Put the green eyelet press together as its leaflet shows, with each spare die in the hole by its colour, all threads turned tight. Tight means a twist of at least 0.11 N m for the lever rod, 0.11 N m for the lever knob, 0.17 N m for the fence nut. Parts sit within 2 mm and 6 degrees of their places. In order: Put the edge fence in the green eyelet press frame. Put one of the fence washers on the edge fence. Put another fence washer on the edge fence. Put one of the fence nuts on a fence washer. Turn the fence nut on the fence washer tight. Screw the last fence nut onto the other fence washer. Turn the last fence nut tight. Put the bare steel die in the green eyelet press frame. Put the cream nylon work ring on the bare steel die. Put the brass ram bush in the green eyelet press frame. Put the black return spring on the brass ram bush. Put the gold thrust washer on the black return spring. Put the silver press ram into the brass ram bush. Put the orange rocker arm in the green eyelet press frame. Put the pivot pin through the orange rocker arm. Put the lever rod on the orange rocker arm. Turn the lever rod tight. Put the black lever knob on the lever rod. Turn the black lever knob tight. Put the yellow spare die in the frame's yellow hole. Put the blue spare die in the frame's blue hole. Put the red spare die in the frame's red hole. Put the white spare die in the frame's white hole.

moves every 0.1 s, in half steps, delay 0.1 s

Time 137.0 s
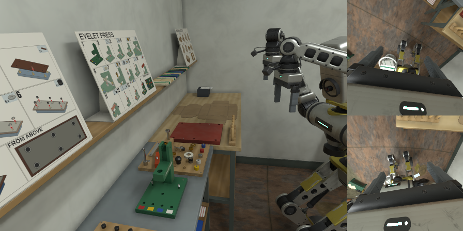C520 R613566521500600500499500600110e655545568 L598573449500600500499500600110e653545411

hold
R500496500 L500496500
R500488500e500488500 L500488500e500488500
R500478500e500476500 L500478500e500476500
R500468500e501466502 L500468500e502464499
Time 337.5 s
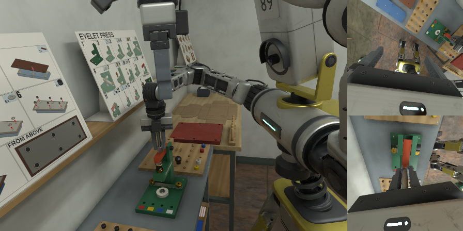C520 R478599432500600500600500503020e519543492 L494522346500600500495500600110e551494310

hold
hold
R500488500
R500466500
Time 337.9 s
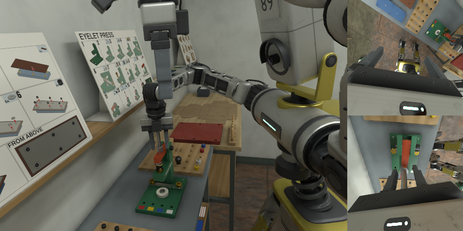C520 R478599432500600500600500502040e519543492 L494522346500600500495500600110e551494310

R500454500
R500456503500496500500
R501476517500488500500
R503506544501474502500
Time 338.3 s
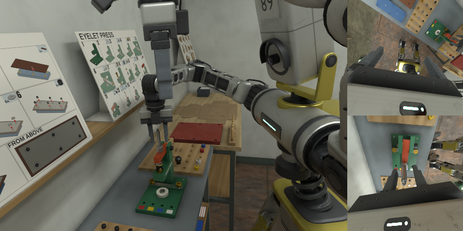C520 R478591432500600500600500503040e520540491 L494522346500600500495500600110e551494310

R505532569501462502503e537522542
R505546587502456499500
R504550593500452500500
R507556593499448498500
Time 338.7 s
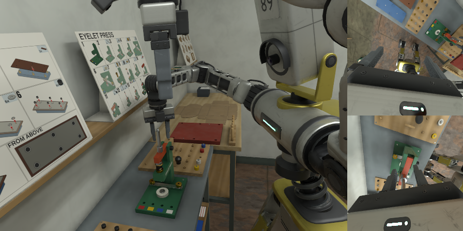C520 R479596446500600501596500527043e527544499 L494522346500600500495500600110e551494310

R515564587499442498503
R521572579497436497500
R528578568497434497500
R534582557499436498500
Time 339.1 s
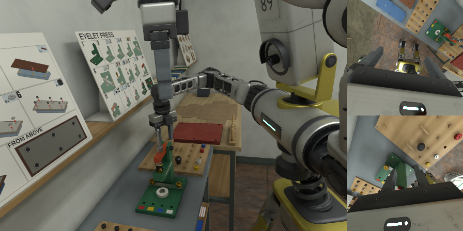C520 R482610464501600499576500565046e539553508 L494522346500600500495500600110e551494310

R541584549501438502500
R543580542501440504500
R536568530501452504500
R520552517501470502500
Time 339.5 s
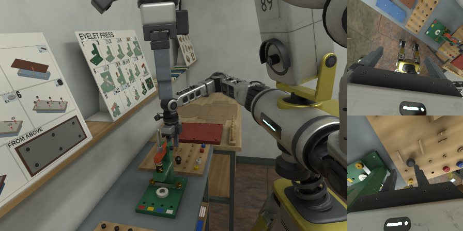C520 R490627475501600499540500592046e550560513 L494522346500600500495500600110e551494310

R508532506502486499500
R501514502
hold
hold
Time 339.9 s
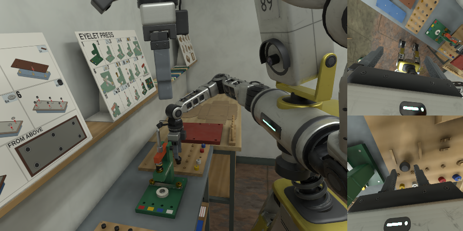C520 R493635478500600500526500597046e552562514 L494522346500600500495500600110e551494310

hold
hold
R500516500
R499532498e489500499
R500538500e487500497
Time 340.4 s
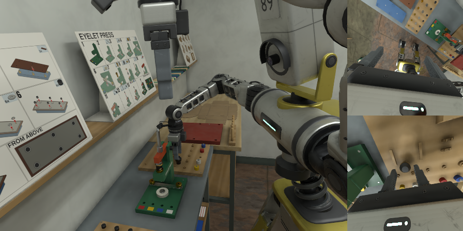C520 R493637478501600500526500596046e552562514 L494522346500600500495500600110e551494310

R500530500e490500498
R500518500
R500506500
hold
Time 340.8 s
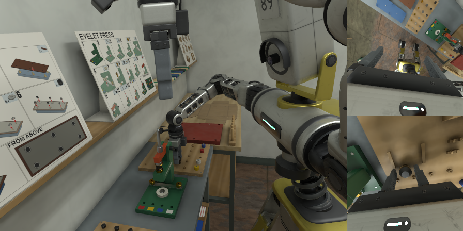C520 R492643477500600500526500596046e549562513 L494522346500600500495500600110e551494310

R500498500498500501460
R500498500500500500460
R500500500500500500460
R500500500500500500490
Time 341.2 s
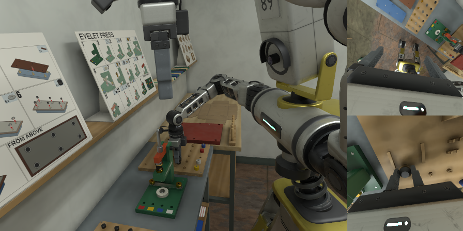C520 R493642477500600500526500596031e550562513 L494522346500600500495500600110e551494310

R500500500500500500490
R500500500500500500490
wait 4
R502488499500480500500
R500474497500460500500
R499462493500444500500
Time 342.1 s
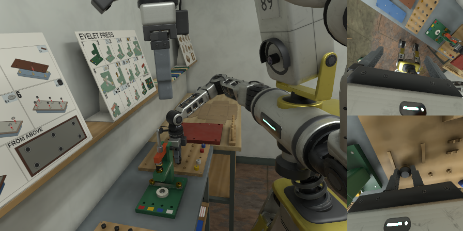C520 R493642477500600500521500598031e550562513 L494522346500600500495500600110e551494310

R499456493500436500500
R498454491500434500500
R498452491500432500500
R498452488500432500500
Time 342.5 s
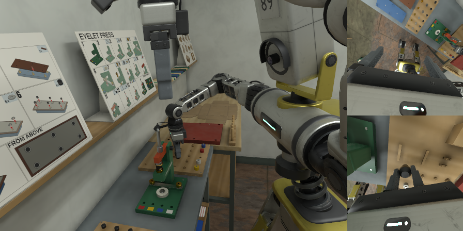C520 R492633476500600500477500597031e552561514 L494522346500600500495500600110e551494310

R498452488502432499500
R497450487502432499500
R497450487502432499500e489484496 Le500502500
R496452485503432497500
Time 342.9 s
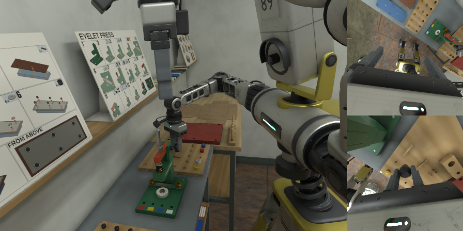C520 R492622473500600501433500574031e551559514 L494522346500600500495500600110e551494310

R494454484503432497500
R495454481502432499500
R493454479502432499500
R492454478502432499500
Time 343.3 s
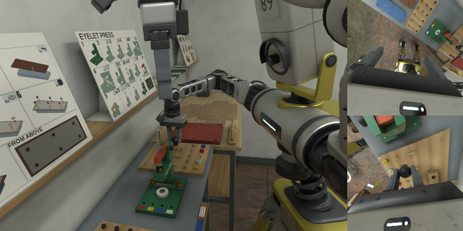C520 R491612470501600503405500532031e548556513 L494522346500600500495500600110e551494310

R492456475502432499500
R491456474501432502500e481476490
R490458472501432502500
R489458471500434500500
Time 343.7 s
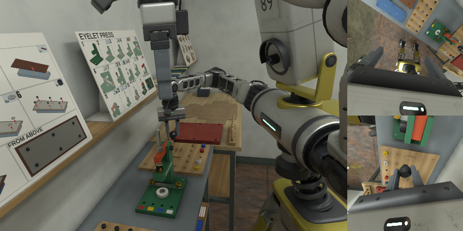C520 R489602465499600504402500482031e544552511 L494522346500600500495500600110e551494310

R490458469500434500500
R488458466500432500500
R488460463500432500500
R487460462500432500500
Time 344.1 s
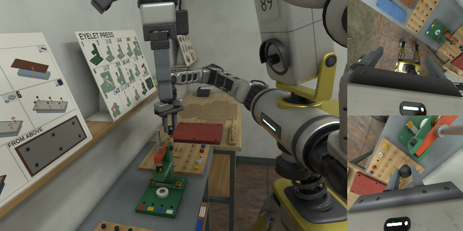C520 R487593458497600503423500437031e538548508 L494522346500600500495500600110e551494310

R487460462500432500500e472478479
R487460459499432498500e472474476
R486462457499432498500e470476473
R483464457499432498500e469478471
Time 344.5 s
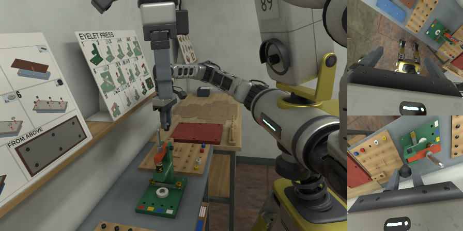C520 R484585450497600502463500407031e532544503 L494522346500600500495500600110e551494310

R484464456499432498500
R484464456500432497500
R484468456500432497500
R486472457500434497500
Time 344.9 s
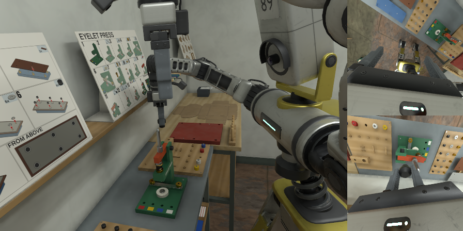C520 R481577440498600500513500401031e525539496 L494522346500600500495500600110e551494310

R488476463500436497500
R491492476502452499500e483494480
R495508488500472500500e494498492
hold
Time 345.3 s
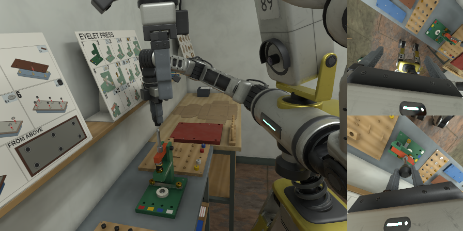C520 R478572433500600500554500416031e519538489 L494522346500600500495500600110e551494310

hold
R501500502500500500500
hold
R500500500
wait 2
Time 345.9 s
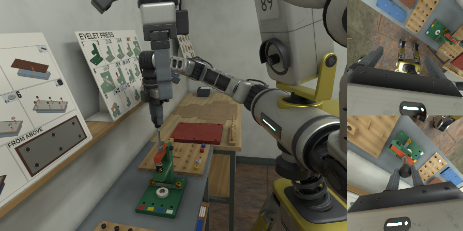C520 R478573432500600500558500419031e519538489 L494522346500600500495500600110e551494310

R498504501
R498510501
R498512501
R498512501
R500512500
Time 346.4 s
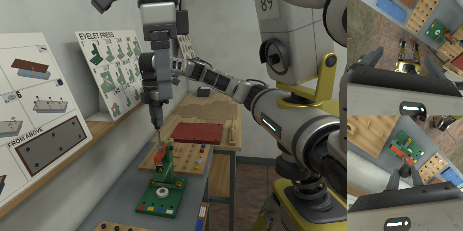C520 R478575433500600500558500419031e518538489 L494522346500600500495500600110e551494310

R500512500
hold
hold
R500504500500506500500
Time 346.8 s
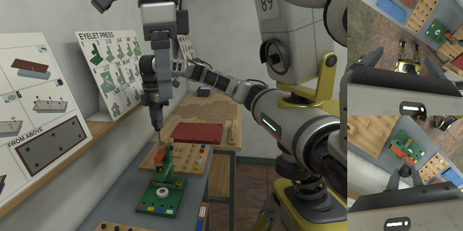C520 R478577433500600500558500419031e518539490 L494522346500600500495500600110e551494310

R500504500500518500500
R500504500500556500500
R500504500500594500500e506488501
R498504501499614498500
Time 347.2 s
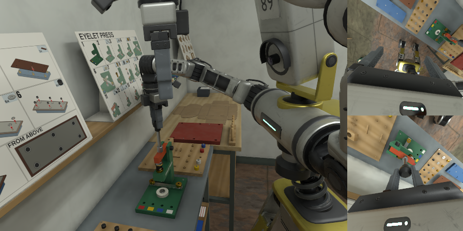C520 R478577432500600500549501413031e518539490 L494522346500600500495500600110e551494310

R498504501499618498500
R500504500500618500500e507484499
R500504500500618500500
R500504500500620500500
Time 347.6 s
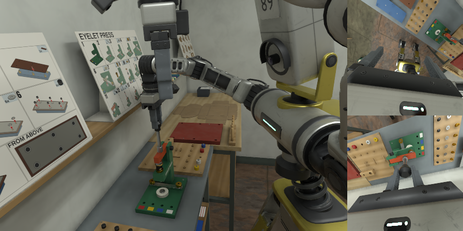C520 R478577432500600501460501408031e520536489 L494522346500600500495500600110e551494310

R498504501497620500500e508486501
R498504501497618500500
R500504503500618500500
R498504501500618500500e507486499
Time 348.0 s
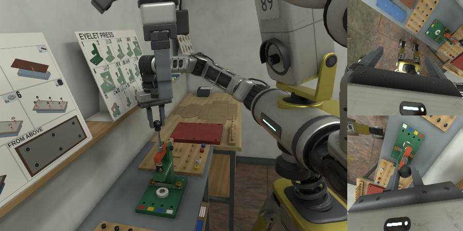C520 R478577432500600500404500471031e521533489 L494522346500600500495500600110e551494310

R500504500500618500500
R501504502500618500500e509482498
R501504502500618500500
R501504502499618498500
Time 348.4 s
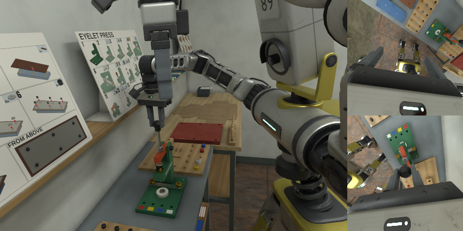C520 R478577432500600500415500553031e522529489 L494522346500600500495500600110e551494310

R501504502499618498500e509482495
R501504502499618498500
R500504500499618498500
R500504500499618498500e509480492
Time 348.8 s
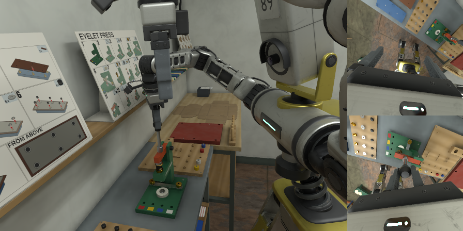C520 R478577433499600500485500599031e524526488 L494522346500600500495500600110e551494310

R500504500499618498500
R500504500500620500500
R500504500498620501500e512478493
R500504500498618501500
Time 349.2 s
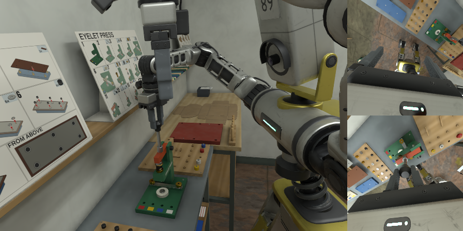C520 R478577432500600501566499575031e526522486 L494522346500600500495500600110e551494310

R500504500500618500500e504494499
R500504500500618500500
R500504500498610501500
R500504500498570501500
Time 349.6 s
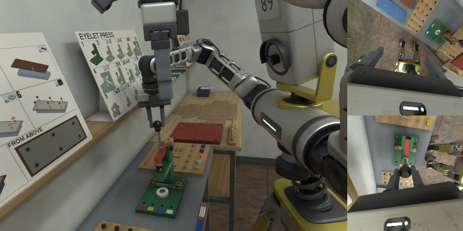C520 R478577433500600501600500499031e527519485 L494522346500600500495500600110e551494310

R500504500500528500500
hold
hold
R498504501500494500510
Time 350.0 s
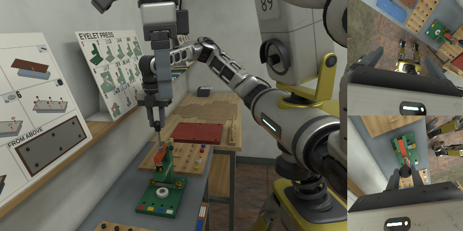C520 R478577432500600501595500468031e528518484 L494522346500600500495500600110e551494310

R498504501500480500508
R500502500500444500500e497508505
R500500500500406500500
R500500500499386498500e490520510
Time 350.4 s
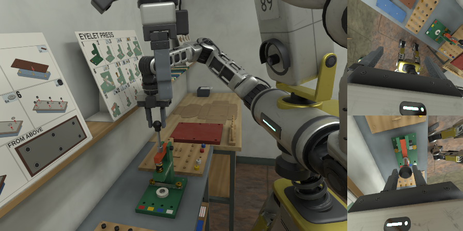C520 R478578433500600501599500487039e527519485 L494522346500600500495500600110e551494310

R500500500499382498500
R499500498500382500500
R500500500500384500500e492518506
R500500500500384500500
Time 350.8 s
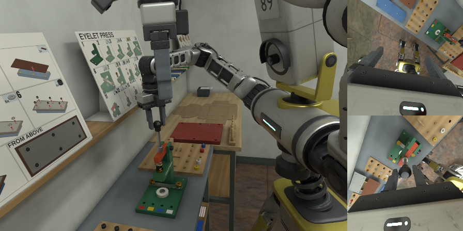C520 R478577433500600500575500566039e525524487 L494522346500600500495500600110e551494310

R500500500500382500500
R500502500500382500500e492518506
R500500500500384500500
R500500500500384500500
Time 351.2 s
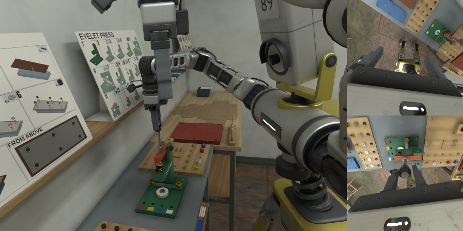C520 R478578433500600500499500600039e523528488 L494522346500600500495500600110e551494310

R500500500500382500500e493516504
R500500500500382500500
R500500500500382500500e494512502
R500502500500384500500
